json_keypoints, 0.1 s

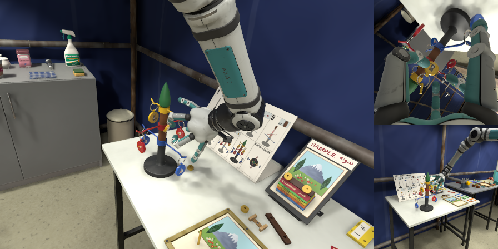R 673 154 956, -10 82 -57, -99 -2 14, 48, tips 0 -32 133, 100 -32 140, 18 26 133, -19 26 134, -97 -31 141. Base. Camera 268 -303 1291, 61 65 -45, 76 -64 11
{"arm": {"points": [684.5, 55.6, 1024.3, 706.6, 154.5, 951.5, 639.1, 152.9, 960.8], "thumb": [0.0, -32.4, 133.1], "index": [100.0, -32.4, 139.9], "middle": [18.4, 25.7, 133.3], "ring": [-19.0, 26.2, 133.5], "little": [-97.1, -31.4, 141.4]}, "base": [0.0, 0.0, 0.000]}

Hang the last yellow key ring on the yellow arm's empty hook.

{"arm": {"points": [684.7, 53.1, 1025.7, 707.8, 152.0, 952.7, 638.2, 150.4, 962.4], "thumb": [0.0, -33.0, 133.2], "index": [107.5, -35.4, 133.9], "middle": [19.0, 26.5, 133.6], "ring": [-19.8, 27.0, 133.8], "little": [-108.7, -35.3, 132.9]}}
